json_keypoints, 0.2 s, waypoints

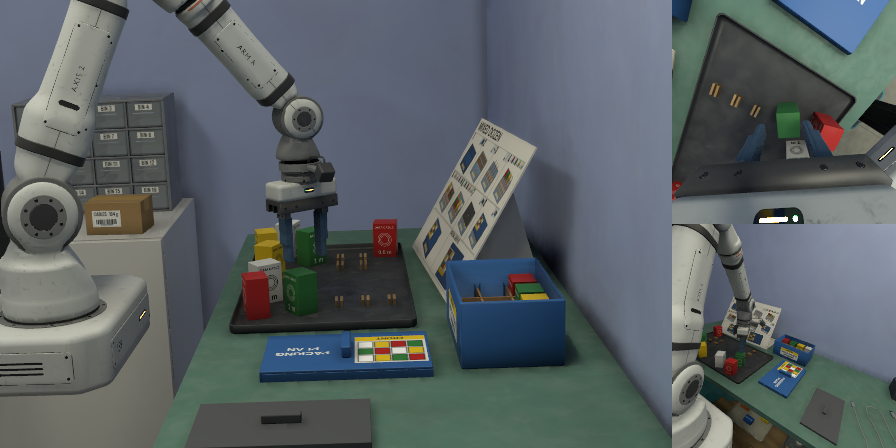R 444 145 109, 0 0 -100, -81 -59 0, 52. Base. Camera 572 -1500 520, -4 98 -22, 100 4 -4
{"arm": {"points": [443.3, 145.6, 228.7, 472.9, 166.6, 108.8, 414.6, 124.2, 108.6]}, "base": [0.0, 0.0, 0.000]}

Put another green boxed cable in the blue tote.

{"arm": {"points": [433.0, 149.4, 227.9, 463.1, 169.6, 108.0, 403.8, 128.8, 107.9]}, "base": [-0.8, 0.0, 0.000]}
